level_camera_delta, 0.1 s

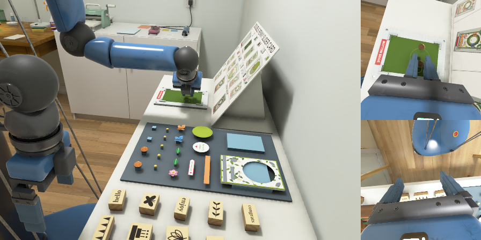R -215 357 304, -8 100 1, 6 0 100, 94. L 44 387 851, 8 75 66, 99 0 -13, 19. Base. Camera 1226, 2 52 86, 100 -4 0

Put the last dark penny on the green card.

R500500500 L500499502482500502494 B500500500
